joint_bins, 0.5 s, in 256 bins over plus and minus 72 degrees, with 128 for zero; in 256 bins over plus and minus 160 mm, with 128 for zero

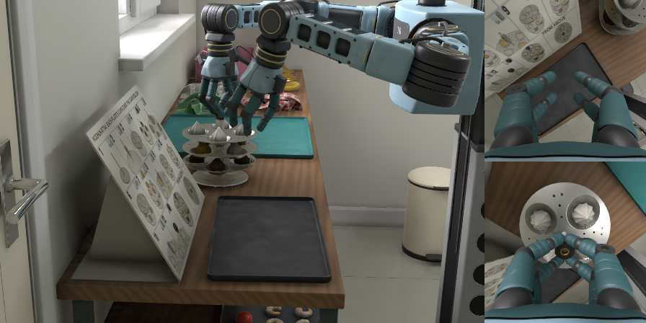R joints 95 4 -91 60 95 -92 -162, 539 10 175, 0 0 -100, -78 -62 0, 0, tips 19 -8 128, 19 7 129, -19 7 129, -19 -9 129. L joints 85 81 -71 117 -85 83 -89, 459 308 221, 28 -20 -94, -57 -82 0, 26, tips 19 21 131, 19 -21 131, -19 -21 131, -19 21 131. Torso joints 650. Base. Camera 405 1661 564, 5 -95 -30, -100 -5 1

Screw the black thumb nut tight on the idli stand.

127 128 129 128 127 128 182 0 128 130 127 128 126 127 128 126 127 128 130 127 128 128 128 128 128 128 128 58 128 128 128 128 128 128 128 128 128 128 128 128 128 128 128 128
